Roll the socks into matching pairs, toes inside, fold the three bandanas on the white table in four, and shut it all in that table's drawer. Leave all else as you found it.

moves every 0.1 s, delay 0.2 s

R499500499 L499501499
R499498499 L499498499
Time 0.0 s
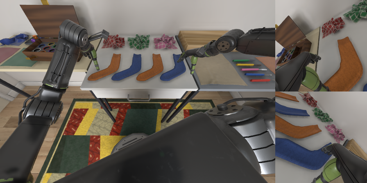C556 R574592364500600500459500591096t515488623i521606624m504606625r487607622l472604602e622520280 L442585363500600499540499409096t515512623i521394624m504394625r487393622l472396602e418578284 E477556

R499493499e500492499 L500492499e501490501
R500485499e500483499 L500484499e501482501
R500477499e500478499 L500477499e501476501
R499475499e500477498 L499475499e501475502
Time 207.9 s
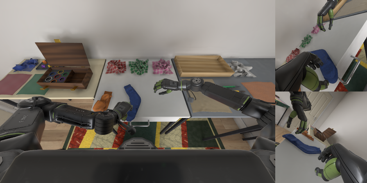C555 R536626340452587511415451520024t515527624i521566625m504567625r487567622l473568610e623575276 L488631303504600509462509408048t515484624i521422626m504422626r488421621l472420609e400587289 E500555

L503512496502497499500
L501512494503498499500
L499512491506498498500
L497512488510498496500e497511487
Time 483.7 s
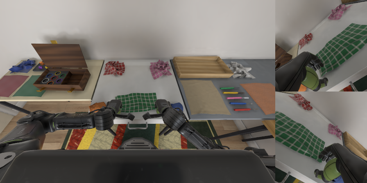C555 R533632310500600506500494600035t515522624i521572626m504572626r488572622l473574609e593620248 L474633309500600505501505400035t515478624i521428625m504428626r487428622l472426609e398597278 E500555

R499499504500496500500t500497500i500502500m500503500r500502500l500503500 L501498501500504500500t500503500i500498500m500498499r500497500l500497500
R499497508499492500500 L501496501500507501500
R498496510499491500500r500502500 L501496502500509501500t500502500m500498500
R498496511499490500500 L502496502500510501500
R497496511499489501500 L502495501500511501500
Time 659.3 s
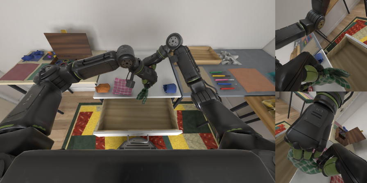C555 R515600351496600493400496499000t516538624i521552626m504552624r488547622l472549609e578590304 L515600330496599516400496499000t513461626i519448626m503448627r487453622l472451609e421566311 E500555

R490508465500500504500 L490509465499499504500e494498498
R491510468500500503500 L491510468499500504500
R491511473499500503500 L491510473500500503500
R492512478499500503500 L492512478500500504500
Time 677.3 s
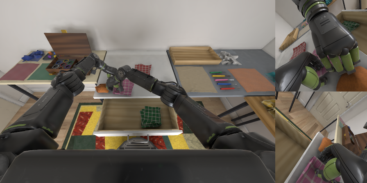C555 R457640356500599516400500499029t515525624i521569625m504569625r488569622l472571610e542587308 L457641376504600493400504498028t515475624i521431625m504432625r487431622l473429609e431573312 E500555

hold
hold
Ri500500501
hold
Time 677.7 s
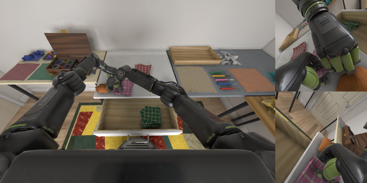C555 R456640356500599516400500499029t515525624i521568625m504569625r488569622l472571610e542586308 L457641377504600493400504498028t515475624i521432625m504432625r487431622l473429609e432573312 E500555

Lm500499501
hold
Rt500505500i500494500m500495500r500494500l500494500 Lt500495500i500505500m500504500r500506500l500505500
Lt500496500m500505500
Rt500505500i500493500m500495500r500494500l500494500 Lt500495500i500505500m500505500r500506500l500505500
R503505499t500505500i500492499m500495500r500494500l500494500 Lt500496500i500505500m500504500r500506500l500505500
Rt500505500i500492499m500495500r500494500l500494500 Lt500496500i500505500m500504500r500506500
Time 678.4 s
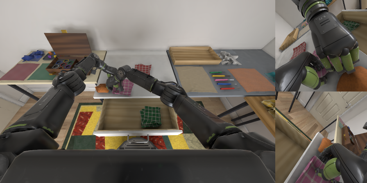C555 R456640356499599516400499499022t515528624i521565626m504565625r488564622l472566610e542587308 L457641377504600493400504498022t515473624i521435625m504436625r487436622l473433609e432573312 E500555

Rt500505500i500492499m500495500r500494500l500494500 Lt500496500i500506500m500504500r500506500l500504500
Rt501505500i500494500m500495500r500494500l500493500 Lt500495500i500506500m500504501r500506499l500504500
R502506499t501506500i500494500m500495500r500494500l500494500 Lt499495500i500506500m500504501r500506499l500504500
Rt501506500i500494500m500494500r500494500l501493499 Lt499495500i500506500m500504501r500506500l500504500
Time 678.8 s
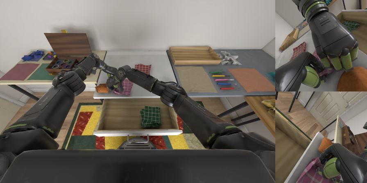C555 R456640356499599516400499499011t514532625i521557626m504559625r487557622l472559610e542587308 L457640377504600493400504498013t516469624i521441626m504441625r487443622l472438609e432573312 E500555

R502506499t500507500i500493499m500494500r500494499l501494499 Lt500494500i500507499m500505500r500505500l500504500
Ri500496499m500494500r500495499 Lt500493499i500507499m500505500r500505500l500505500
R503506499t501504499i500498499m500494500 Lt500492499i500502499m500505500r500504500l500505500
Rt501511497i499493498m500498499r500498500 Lt500493499m500504500l500505500
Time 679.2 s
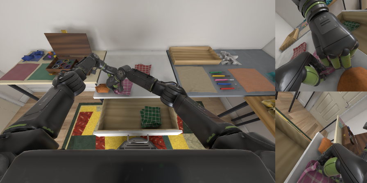C555 R456639356499599516400499499004t514534626i521553627m504552626r487550622l473550609e542587308 L457640377505600493400504498003t515464625i521447626m504446625r487450622l472443609e432573313 E500555

Rt502518495i499490497m501497498 Lm500505500l500505500
R502505499t503524492i499487495m501496497 L499504498i500502500m500501500
Rt504524492i499487495 Lt501490497i500506499m500502499
Lt502484494i499510497m500504498
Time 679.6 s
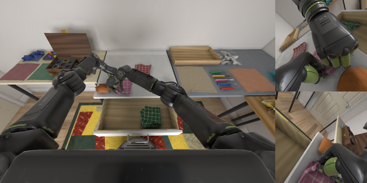C555 R456639356499599516400499499000t513537625i521551626m504550626r487547621l473549609e542587308 L457640377505600493400504498000t515462625i521446626m504450626r487453622l472449609e432573313 E500555

R503506499 Lt502479492i499512495m500506497
Rm500494497
hold
Lm501505498
Ri497487495
hold
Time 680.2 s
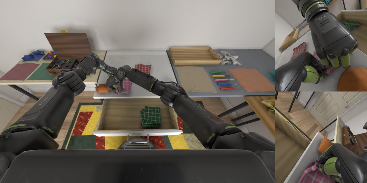C555 R456639356499599516400499499000t514538625i523550626m503550626r487547621l473549609e542587308 L457640377504600493400504498000t515461625i522448626m503450625r487453622l472451609e432573312 E500555

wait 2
R502505499
hold
L500505498
hold
L500504498
R502506500
hold
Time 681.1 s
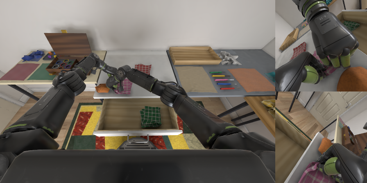C555 R456639356499599516400499499000t513538625i521551626m503550626r487547621l473549609e542587308 L457640377504600493400504498000t515461625i522448626m504450625r487453622l472451609e432573313 E500555

R503505499
hold
hold
hold
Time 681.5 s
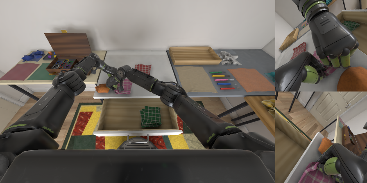C555 R456639356499599516400499499000t513538625i521551626m503550626r487547621l473549609e542587308 L457640377504600493400504498000t515461625i522448626m504450625r487453622l472451609e432573313 E500555

R504499499e503495504 L500497498
R505493500e507489507 L501490497500500501500
R505488500e509485509 L503485497500500502500
R505485498e509484510 L505483497
R506483498500500500500e510482510 L506482497500501502500
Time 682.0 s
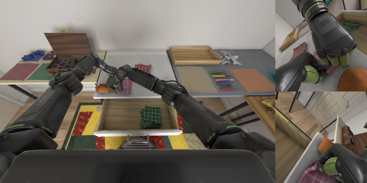C555 R457638355500599516400500499000t513539625i521551626m503550625r487547621l473549609e544585309 L457639376504600493400503498000t514460625i522448626m503450626r487453622l472451609e428573311 E500555

R508482499e509483509 L507481498500501502500
R509480499e511484507 L508480498
R510479499 L510478499
R512479499 L512478499
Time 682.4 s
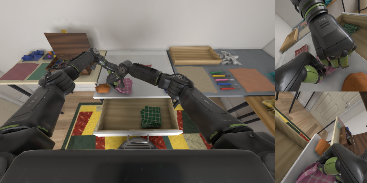C555 R460631355500599516400500499000t513539625i521551626m503550625r487547621l473549609e549578313 L459631376500600493400500499000t514460625i522448626m503449626r487453622l472451609e423570310 E500555

R514477499 L513477498
R514477499 L514477498
R514477499 L515477498
R514479498 L515478498
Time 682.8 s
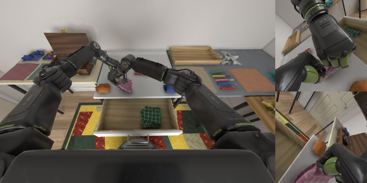C555 R464622355500599516400500499000t513539625i521551626m503550625r487547621l473549609e555573315 L463621376500600493400500499000t514460625i522448626m503449626r487453622l472451609e421566310 E500555

R513479498 L514479498
R512481497 L513482497
R512483497 L512483496
R511485497 L510485496
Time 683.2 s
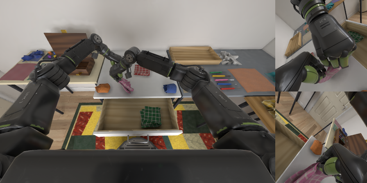C555 R470612355500599516400500499000t513539625i521551626m503550625r487547621l473549609e561569316 L469612376500600493400500499000t514460625i522448626m503449626r487453622l472451609e421562311 E500555

R510487497 L509486496
R508488496 L509488496
R507489496 L508490497e504492503
R505494498500500499500 L505494498e504493503
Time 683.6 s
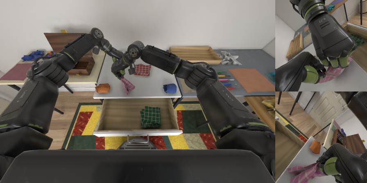C555 R474605354500599516400500499000t513539625i521551626m503550625r487547621l473549609e565566316 L473605375500600493400500499000t514460625i522448626m503449626r487453622l472451609e421560312 E500555

Re501494501 L502498498e503496502
hold
hold
hold
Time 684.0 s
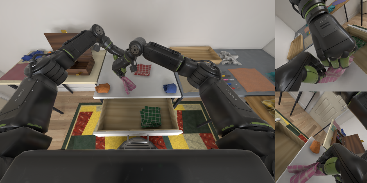C555 R476602354501599515400501499000t513539625i521551626m503550625r487547621l473549609e567564316 L475602374500600493400500499000t514460625i522448626m503449626r487453622l472451609e421557312 E500555

hold
hold
hold
hold
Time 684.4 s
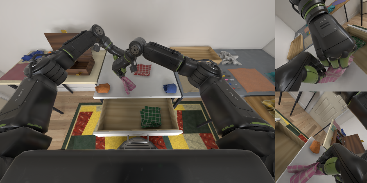C555 R476602354501599515400501499000t513539625i521551626m503550625r487547621l473549609e567564316 L475602374500600493400500499000t514460625i522448626m503449626r487453622l472451609e421557312 E500555

hold
hold
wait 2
R503499492 L503499492
R505497486 L505498486
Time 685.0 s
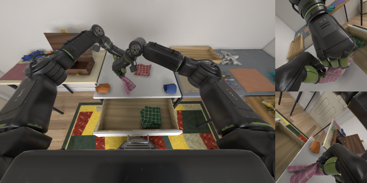C555 R476602354501599515400501499000t513539625i521551626m503550625r487547621l473549609e567564316 L475602374500600493400500499000t514460625i522448626m503449626r487453622l472451609e421557312 E500555

R506497484 L506497483
R506498484 L506497484500500499500
R506499483500500499500 L506498483
R506499483 L506499483499500499500
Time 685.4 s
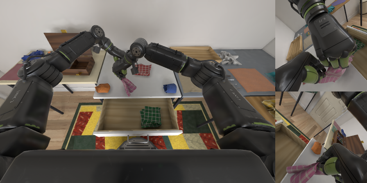C555 R478601349501599516400501499000t513539625i521551626m503550625r487547621l473549609e570564316 L477601369500600493400500499000t514460625i522448626m503449626r487453622l472451609e417558310 E500555

R505498482 L506499482
R506499481 L507499481500500499500
R507500480500501499500 L507500480
R507500480 L507500480500500499500e490498495
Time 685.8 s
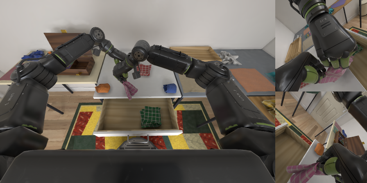C555 R480600342501599516400502499000t513539625i521551626m503550625r487547621l473549609e574564315 L480600362502600493400501499000t514460625i522448626m503449626r487453622l472451609e412559308 E500555

R507500479 L507500479
R508500478499500499500 L508500478500500499500
R509501476500500498500 L509501476500500498500
R509502474500500498500 L510502475500500497500
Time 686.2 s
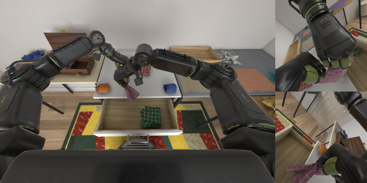C555 R483600333502599516400503500000t513539625i521551626m503550625r487547621l473549609e579564314 L482599354503600493400503499000t514460625i522448626m503449626r487453622l472451609e407559305 E500555

R510504473500500497500e508495498 L510503472500500497500
R510505471499500497500 L510504471500500497500
R510506471500500497500 L510506471500500497500
R511508471500501497500 L510508471500499497500
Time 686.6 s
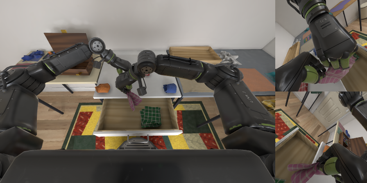C555 R487601322506599516400506500000t513539625i521551626m503550625r487547621l473549609e582564313 L487600343507600493400507499000t514460625i522448626m503449626r487453622l472451609e402561302 E500555

R511509474500501497500 L511509473501499497500
R510511476500500497500 L511511476501500497500
R510515479499500496500 L510515480501500496500e496506495
R510520483499501495500 L510520483501500495500
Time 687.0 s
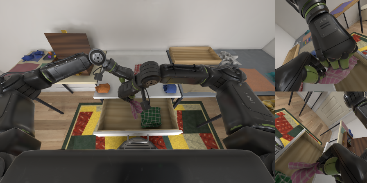C555 R492604311510598516401510501000t513539625i521551626m503550625r487547621l473549609e585564312 L491604331511599495401511498000t514460625i522449626m503449626r487453622l472451609e398564298 E500555

R509526486500501495500 L509527485501500495500
R508532487500501495500 L508532487501500495500
R505534491500501494500 L505533492501500495500
R501533496500501494500 L501533496502500494500
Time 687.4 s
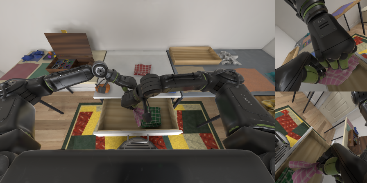C555 R496613304517597515401517502000t513539625i521551626m503550625r487547621l473549609e586568311 L495613325518598496402518498000t514460625i522449626m503449626r487453622l472451609e396568295 E500555

R497531499500500494500 L497532498503500494500
R494530499500500495500 L494530498503500494500
R489526499501501496500 L488526499503500496500
R483523499501501497500e477508503 L483523499502499497500e490506485
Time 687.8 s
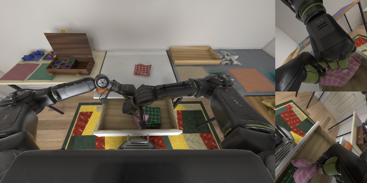C555 R496627303526595515403526503000t513539625i521551626m503550625r487547621l473549609e582574311 L496627323526597499403526499000t514460625i522449626m503449626r487453622l472451609e395578290 E500555

R479521499500500498500 L479521499502499498500
R478520499500500499500 L478520499501500499500
R480519499 L480519499501500499500
R482518499 L482519499
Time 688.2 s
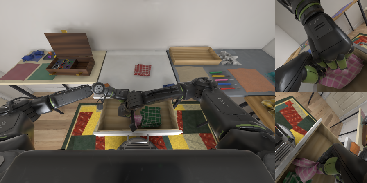C555 R488637303530594515405530503000t513539625i521551626m503550625r487547621l473549609e573579312 L488636323530595502405530499000t514460625i522449626m503449626r487453622l472451609e392582283 E500555

R484517499 L484518499
R485517499 L484516499501500501500
R485516500 L484515500
R485515500 L485515500
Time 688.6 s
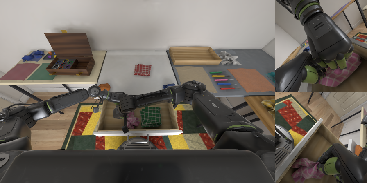C555 R481644303530594515405530504000t513539625i521551626m503550625r487547621l473549609e564584311 L481644323531595503405531499000t514460625i522449626m503449626r487453622l472451609e389585278 E500555

R486514499 L487515499500501501500
R487513499501500502500 L488514499501500502500
R489513499500500503500 L488513499501500503500
R490513499500499503500 L489512499500500503500
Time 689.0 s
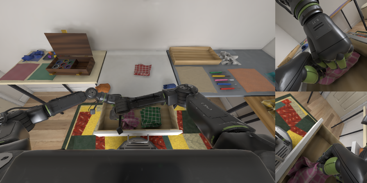C555 R474650303530594515405530504000t513539625i521551626m503550625r487547621l473549609e558588309 L474650323530595503405530500000t514460625i522449626m503449626r487453622l472451609e388586274 E500555

R489512500500499503500 L489512499500500503500
R489511499500500503500 L489512499500500502500
R489511499 L489511500500500502500
R491511499501500502500 L490510500500500502500e498497500
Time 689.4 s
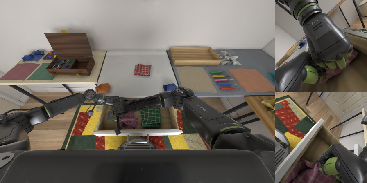C555 R469655303526595515403526503000t513539625i521551626m503550625r487547621l473549609e554591307 L469655323526596504403526500000t514460625i522449626m503449626r487453622l472451609e388587273 E500555

R495507499 L495506499500500502500
L499503499
hold
hold
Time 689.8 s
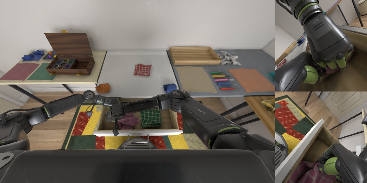C555 R465659303524596515403524503000t513539625i521551626m503550625r487547621l473549609e552593305 L465658323524597503403524500000t514460625i522449626m503449626r487453622l472451609e387586272 E500555

hold
hold
L501500500
L501501501
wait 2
